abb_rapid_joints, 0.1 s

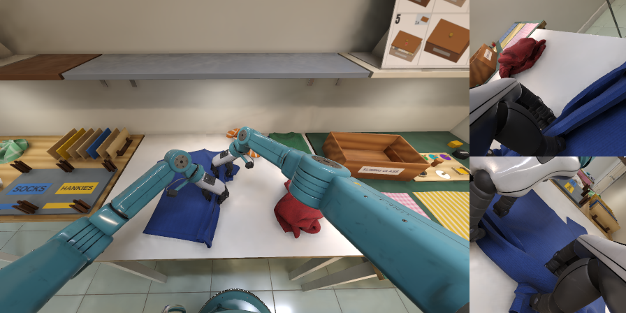R joints 75 -7 -75 24 101 -58 -71, 577 45 796, 0 0 -100, 5 100 0, 20, tips 15 27 125, 21 61 126, 4 61 125. L joints 45 22 -45 87 71 -79 -56, 455 64 796, 0 0 -100, 12 99 0, 17, tips 15 -28 125, 21 -58 126, 4 -60 126. Torso joints 284. Base. Head -1 46. Camera 157 -2 1341, 70 -1 -72, -2 -100 0
T_ROB_R: MoveAbsJ [74.9,-7.0,-75.4,23.8,100.9,-58.5,-70.9], vmax, fine, tool0;
T_ROB_R: g_MoveTo 19.6;
T_ROB_R: Set_thumb [15.3,26.6,124.7];
T_ROB_R: Set_index [21.2,61.2,125.6];
T_ROB_R: Set_middle [4.1,61.2,125.4];
T_ROB_L: MoveAbsJ [45.1,21.8,-45.3,87.2,70.8,-79.0,-56.3], vmax, fine, tool0;
T_ROB_L: g_MoveTo 16.7;
T_ROB_L: Set_thumb [15.4,-27.5,125.0];
T_ROB_L: Set_index [20.8,-58.2,126.2];
T_ROB_L: Set_middle [4.2,-60.2,125.6];
Set_torso [284.4];
Set_base [0.0,0.0,0.0];
Set_head [-1.0,45.9];

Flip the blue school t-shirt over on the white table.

T_ROB_R: MoveAbsJ [74.9,-7.5,-75.3,22.9,101.1,-58.6,-71.5], vmax, fine, tool0;
T_ROB_R: g_MoveTo 9.4;
T_ROB_R: Set_thumb [15.3,32.6,124.7];
T_ROB_R: Set_index [21.2,55.3,125.7];
T_ROB_R: Set_middle [4.1,56.2,125.4];
T_ROB_L: MoveAbsJ [45.1,21.5,-45.4,87.0,70.7,-78.9,-56.3], vmax, fine, tool0;
T_ROB_L: g_MoveTo 4.8;
T_ROB_L: Set_thumb [15.4,-34.5,123.9];
T_ROB_L: Set_index [20.8,-50.2,125.2];
T_ROB_L: Set_middle [4.2,-54.2,124.6];
Set_base [0.0,0.1,0.0];
